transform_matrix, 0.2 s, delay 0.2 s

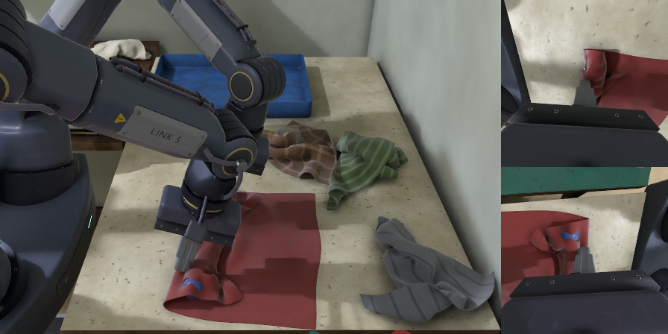R 376 -111 40, -30 0 -95, -95 0 30, 0. L 420 41 50, -30 0 -95, 95 1 -30, 0. Base. Camera 483 -653 611, -1 81 -59, 100 1 0
right matrix: 0.001 -0.953 -0.304 0.376 -1.000 0.000 -0.004 -0.111 0.003 0.304 -0.953 0.040; gripper: 0.000
left matrix: -0.005 0.955 -0.298 0.420 1.000 0.005 0.001 0.041 0.002 -0.298 -0.955 0.050; gripper: 0.000
base: 0.000 0.000 0.000

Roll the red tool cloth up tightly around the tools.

right matrix: 0.001 -0.954 -0.301 0.385 -1.000 -0.001 -0.002 -0.111 0.002 0.301 -0.954 0.036
left matrix: -0.004 0.955 -0.297 0.428 1.000 0.004 0.000 0.041 0.001 -0.297 -0.955 0.046; gripper: 0.001
